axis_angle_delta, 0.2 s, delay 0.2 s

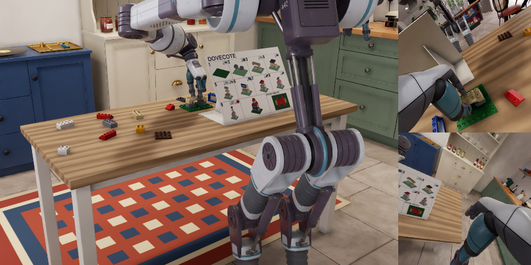R 405 -489 352, 0 0 -100, 100 0 0, 119, tips 21 -14 152, 30 130 154, 6 130 155. L 680 122 53, -1 0 -100, 94 34 -1, 13, tips 22 -35 153, 23 -80 154, 9 -56 79. Base. Camera -1159 608 594, 90 -25 -35, -26 -97 0

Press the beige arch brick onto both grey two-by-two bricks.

right position: 0.1 0.0 0.0
left position: -0.1 0.1 -1.1; rotation: 0.01 0.91 -0.42 0.1; gripper: 0.0; thumb: 0.3 -2.2 -0.6; index: 0.4 2.2 -0.7; middle: 0.0 0.0 0.0
base: 0.0 0.0 0.0
